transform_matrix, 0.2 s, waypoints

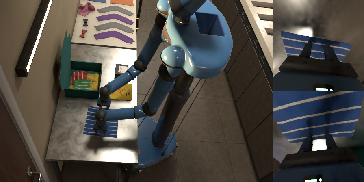R 420 59 21, 0 -1 -100, 100 -4 0, 43. L 429 259 19, -1 0 -100, 100 -4 -1, 43. Base. Camera 388 1124 1653, -11 -61 -79, -99 0 13
right matrix: 0.042 0.999 -0.005 0.420 0.999 -0.042 -0.008 0.059 -0.008 -0.004 -1.000 0.021; gripper: 0.043
left matrix: 0.040 0.999 -0.007 0.429 0.999 -0.040 0.004 0.259 0.003 -0.007 -1.000 0.019; gripper: 0.043
base: 0.000 0.000 0.000

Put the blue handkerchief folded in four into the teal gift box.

right matrix: 0.042 0.999 -0.003 0.420 0.999 -0.042 -0.007 0.059 -0.007 -0.003 -1.000 0.013
left matrix: 0.046 0.999 0.003 0.429 0.999 -0.046 0.005 0.259 0.005 0.003 -1.000 0.011
